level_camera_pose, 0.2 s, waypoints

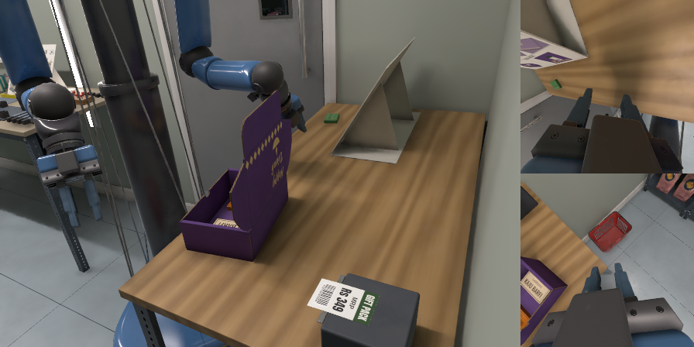R -351 359 566, 25 81 -53, -91 0 -42, 28. L 50 410 977, 25 86 45, -75 47 -47, 54. Base. Camera 513, -5 47 88, 99 10 0
R412590391525581447409500458028 L513603494525586545425547453054 B500500500

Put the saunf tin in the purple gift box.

R413590391 L526605502524582552424549457094
